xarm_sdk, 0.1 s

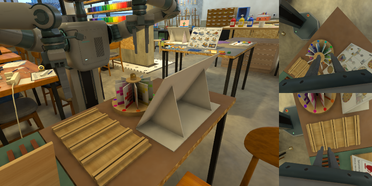R 515 -358 190, 0 0 -100, 95 -32 0, 18. L 514 46 277, 0 -1 -100, 64 77 0, 43. Base. Camera 1090 -546 431, -65 63 -43, 71 70 -6
right.set_servo_cartesian([514.5, -358.4, 189.7, 179.8, 0.0, 71.1])
right.set_gripper_position(118)
left.set_servo_cartesian([514.0, 46.2, 277.1, -179.8, 0.4, 140.4])
left.set_gripper_position(288)
base.move(0.0, 0.0, 0.0)

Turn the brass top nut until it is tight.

right.set_servo_cartesian([514.7, -358.4, 189.6, 179.7, 0.2, 71.1])
left.set_servo_cartesian([510.1, 89.6, 283.3, -179.9, -0.2, 140.3])
